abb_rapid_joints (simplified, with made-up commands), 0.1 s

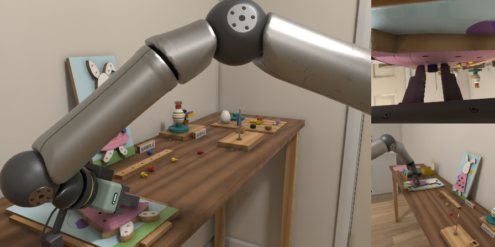R joints -21 62 25 72 -62 103 -30, 565 177 839, 0 -86 -50, 100 0 0, 20. Torso joints 448. Camera 160 632 1129, 50 -84 -23, -86 -51 -1
MoveAbsJ [-21.1,62.1,25.1,71.9,-61.6,103.0,-29.9], v10, fine, tool0;
g_MoveTo 20.4;
Set_torso [448.4];

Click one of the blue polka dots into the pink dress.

MoveAbsJ [-20.9,61.2,25.2,72.2,-61.4,103.1,-30.3], v40, fine, tool0;
